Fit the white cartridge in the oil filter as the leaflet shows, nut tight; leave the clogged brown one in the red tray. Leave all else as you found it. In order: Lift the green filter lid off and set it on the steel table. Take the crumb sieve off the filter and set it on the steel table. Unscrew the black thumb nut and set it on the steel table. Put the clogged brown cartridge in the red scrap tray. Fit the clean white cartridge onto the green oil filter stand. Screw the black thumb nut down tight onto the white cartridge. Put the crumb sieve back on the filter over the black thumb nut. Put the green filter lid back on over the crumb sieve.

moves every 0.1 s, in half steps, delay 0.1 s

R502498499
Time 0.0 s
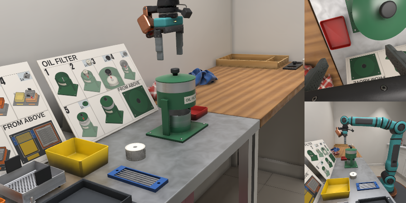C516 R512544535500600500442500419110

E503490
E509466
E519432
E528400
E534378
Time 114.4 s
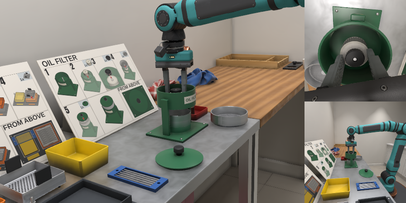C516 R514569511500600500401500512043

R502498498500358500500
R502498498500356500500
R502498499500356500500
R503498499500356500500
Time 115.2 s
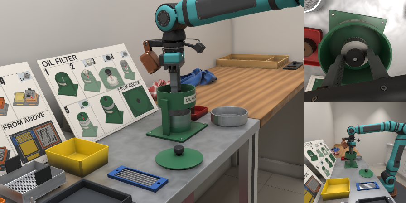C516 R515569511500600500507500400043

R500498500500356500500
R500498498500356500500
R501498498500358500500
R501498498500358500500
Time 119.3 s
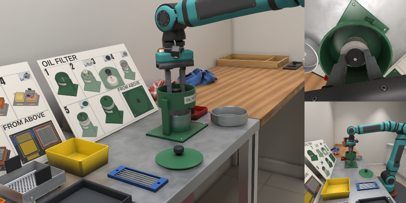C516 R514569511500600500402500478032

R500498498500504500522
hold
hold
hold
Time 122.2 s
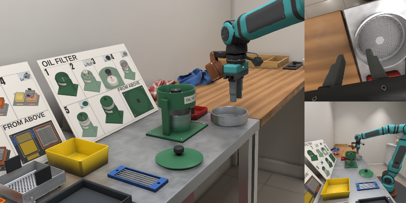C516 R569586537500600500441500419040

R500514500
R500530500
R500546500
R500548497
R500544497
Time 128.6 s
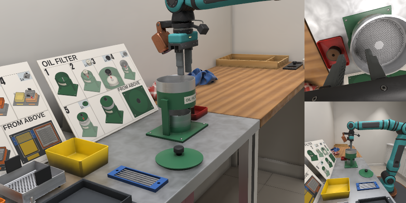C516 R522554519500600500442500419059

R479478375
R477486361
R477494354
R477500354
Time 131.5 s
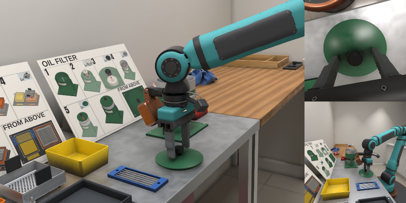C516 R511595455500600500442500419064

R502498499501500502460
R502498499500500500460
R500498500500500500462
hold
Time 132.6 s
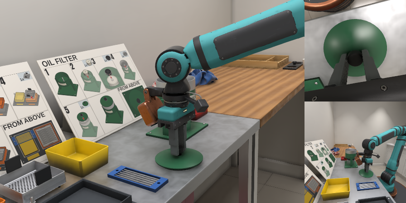C516 R511593455500600500442500419027

R502396506
R502378513
R503368525
R505368538
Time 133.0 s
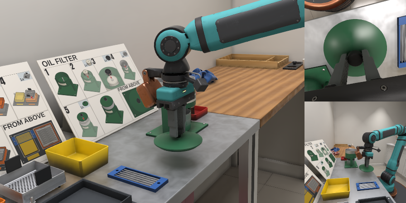C516 R511577457500600500442500419027

R504372551
R506380567
R506390584
R509408602
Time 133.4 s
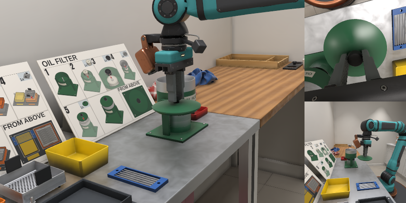C516 R512556466499600500442499419027

R508426615
R509450626
R509468633
R510488638
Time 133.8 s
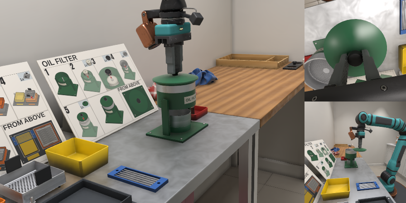C516 R513545485499600499442499419027

R511504635
R509518616
R509526592
R506528557
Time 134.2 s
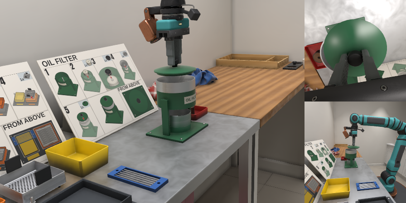C516 R514545506500600499442499419027

R503524528
R501516509
hold
hold
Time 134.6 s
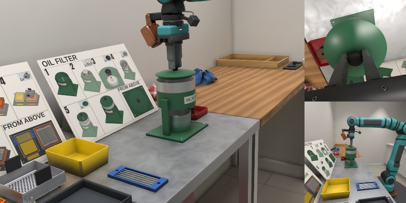C516 R515549511500600500442500419027

hold
hold
R500502497
R500508497
R500512497
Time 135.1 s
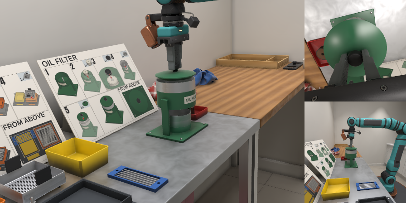C516 R514550511500600500442500419027

R502512499
R502512499
R502510499
R502506499
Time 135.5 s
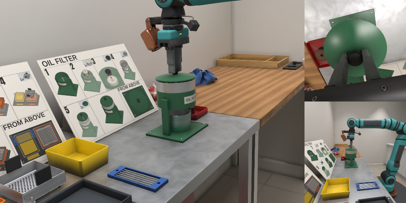C516 R514553511500600500442500419027

hold
hold
R502500499500502500529
hold
hold
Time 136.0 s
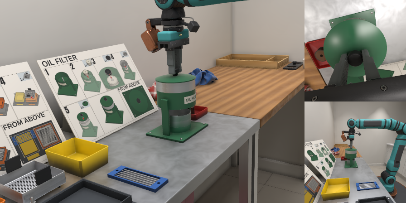C516 R515553511500600500441500419039

hold
R502498499
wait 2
R502480499
R503460498
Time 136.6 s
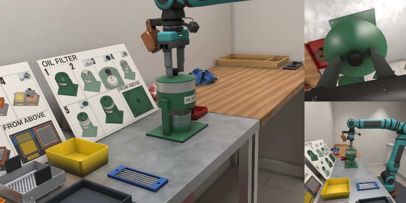C516 R515552511500600500441500419056

R508430494
R515414489
R521412485
R526424481
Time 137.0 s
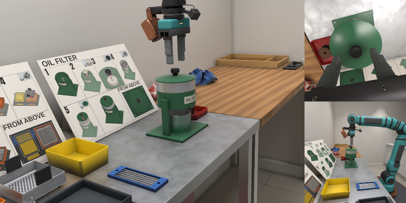C516 R517539510500600500441500419056

R521452485
R513474491
hold
hold
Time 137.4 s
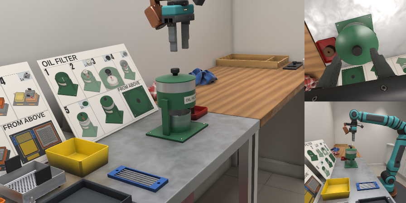C516 R519535508500600500441500419056

hold
hold
hold
hold
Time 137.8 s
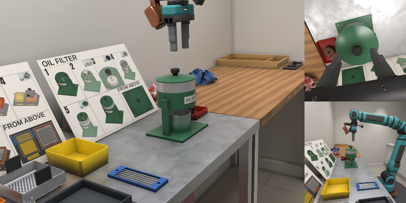C516 R519534508500600500441500419056

hold
hold
hold
hold
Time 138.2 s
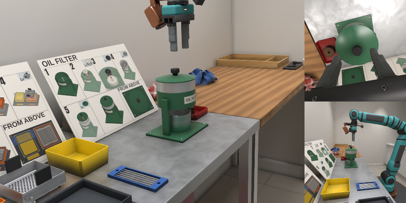C516 R519534508500600500441500419056

done
